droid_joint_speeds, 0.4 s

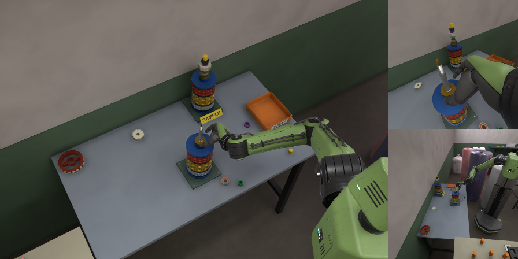R joints -15 54 112 -81 141, 436 -516 262, 64 -14 -76, -24 -97 -2, 36, tips 15 11 125, 15 82 126, 7 43 74, -10 40 66. Torso joints 803. Base. Camera 465 398 1590, 1 -58 -81, -100 -4 2

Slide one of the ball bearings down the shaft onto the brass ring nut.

[-0.06, 0.05, 0.47, -0.70, 0.00, 0.69, 0.000, 0.010, 0.000, 0.000, -0.011, 0.000, 0.000, 0.000, 0.000, 0.000, 0.000, 0.000, 0.000, 0.000, 0.000, 0.000]
